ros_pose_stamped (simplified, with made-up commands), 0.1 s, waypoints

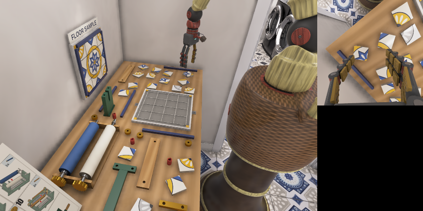R 481 -329 112, -1 1 -100, 41 91 1, 82. Base. Camera 283 793 646, 25 -75 -62, -94 -34 3
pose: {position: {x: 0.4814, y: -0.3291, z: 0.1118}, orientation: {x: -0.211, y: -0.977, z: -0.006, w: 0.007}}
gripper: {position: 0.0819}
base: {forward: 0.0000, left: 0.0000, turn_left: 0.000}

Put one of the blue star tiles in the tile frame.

pose: {position: {x: 0.4819, y: -0.3671, z: 0.0491}, orientation: {x: -0.300, y: -0.954, z: -0.004, w: 0.003}}
gripper: {position: 0.0665}
